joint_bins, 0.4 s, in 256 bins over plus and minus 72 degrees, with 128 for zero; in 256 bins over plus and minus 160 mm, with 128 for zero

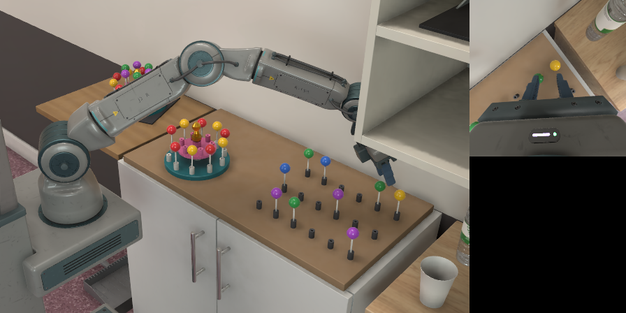R joints 34 53 -29 57 36 52 -33, 592 -535 143, 35 -23 -91, -53 -85 1, 36. Torso joints 460. Base. Camera -565 -1136 976, 61 58 -53, 69 -72 1

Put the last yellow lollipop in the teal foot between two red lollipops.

132 140 127 114 129 127 140 83 128 128 128 128
